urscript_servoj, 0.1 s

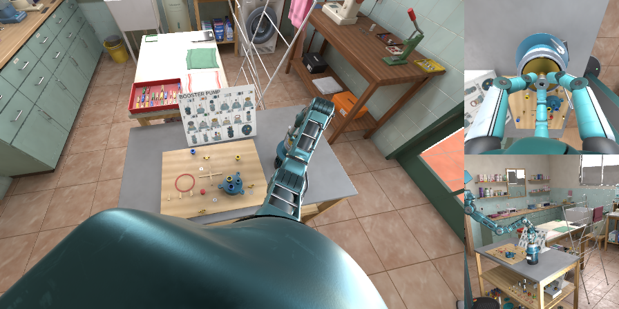R joints -6 43 75 7 -78 171, 650 69 249, 0 1 -100, -96 -28 0, 19, tips 0 -17 152, 16 9 153, -16 9 153. Torso joints 764. Base. Head 34 57. Camera 88 39 866, 45 31 -84, 56 -83 0
servoj([-0.0968, 0.7423, 1.3064, 0.1230, -1.3617, 2.9791])
rq_move(222)
set_thumb([0.000, -0.017, 0.152])
set_index([0.016, 0.009, 0.153])
set_middle([-0.016, 0.009, 0.153])
set_torso([0.764])
set_base([0.000, 0.000, 0.0000])
set_head([0.5995, 0.9988])

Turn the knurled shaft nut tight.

servoj([-0.0817, 0.7485, 1.2931, 0.2108, -1.3751, 2.8550])
rq_move(245)
set_thumb([0.000, -0.017, 0.151])
set_index([0.015, 0.008, 0.152])
set_middle([-0.015, 0.008, 0.152])
set_base([0.000, 0.000, 0.0005])
